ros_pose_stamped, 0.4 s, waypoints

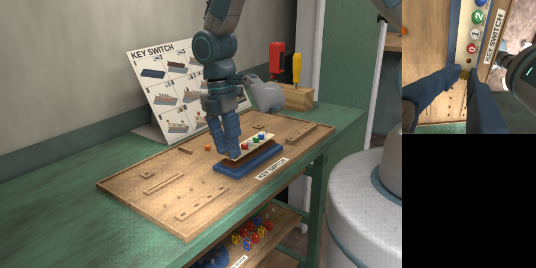R 414 135 68, -17 -6 -98, -94 -28 18, 18. Camera -243 485 442, 85 -35 -40, -41 -91 -6
pose: {position: {x: 0.4144, y: 0.1350, z: 0.0681}, orientation: {x: 0.800, y: -0.593, z: -0.050, w: 0.077}}
gripper: {position: 0.0179}

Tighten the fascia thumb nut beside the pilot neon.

pose: {position: {x: 0.4166, y: 0.1436, z: 0.0680}, orientation: {x: 0.468, y: -0.879, z: -0.074, w: 0.044}}
gripper: {position: 0.0082}
